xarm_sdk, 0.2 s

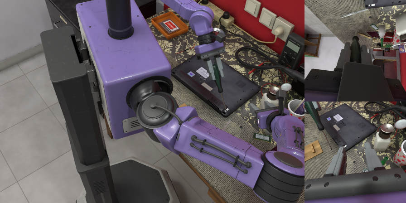R 481 -138 180, 19 83 -52, 98 -18 7, 42. L 399 35 197, 5 -68 -73, 100 1 6, 23. Base. Camera -107 -685 1096, 21 59 -78, 94 -34 -1
right.set_servo_cartesian([481.0, -138.0, 180.3, 172.2, -58.1, 86.3])
right.set_gripper_position(376)
left.set_servo_cartesian([399.3, 35.4, 196.8, 175.5, 42.8, 87.7])
left.set_gripper_position(210)
base.move(0.0, 0.0, 0.0)

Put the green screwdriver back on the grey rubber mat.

right.set_servo_cartesian([423.6, -83.7, 188.0, 152.9, -61.5, 109.0])
left.set_servo_cartesian([385.7, 41.1, 178.4, 220.0, 45.2, 144.6])
left.set_gripper_position(0)
base.move(0.1, 0.0, 0.0)
